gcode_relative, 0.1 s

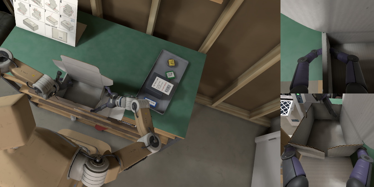R 398 -100 45, 0 88 -47, 100 0 0, 126, tips 0 -86 138, 0 82 140. L 439 111 32, 64 -2 -76, 0 -100 3, 10, tips 0 12 142, 0 -14 143. Base. Camera 39 -371 1230, 37 3 -93, 32 -94 9

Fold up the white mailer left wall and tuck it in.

T2 G91 G1 X0.0 Y0.0 Z0.0 A-0.1 B0.0 C0.0 S0.0
T2 M100 (thumb) 0.0 -1.5 -0.7
T2 M100 (index) 0.0 1.2 -0.3
